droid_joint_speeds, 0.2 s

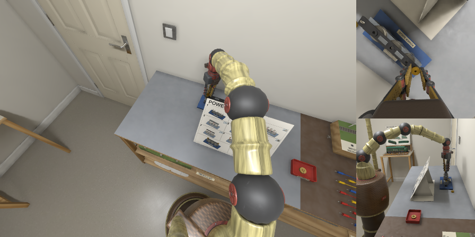R joints -42 50 16 51 0 63 156, 619 524 114, 0 0 -100, -91 42 0, 24. Torso joints 252. Base. Camera 29 244 885, 36 33 -87, 68 -73 0

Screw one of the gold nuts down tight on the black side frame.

[0.00, 0.00, 0.00, 0.00, 0.00, 0.00, 0.09, 0.88, 0.000, 0.000, 0.000, 0.00]
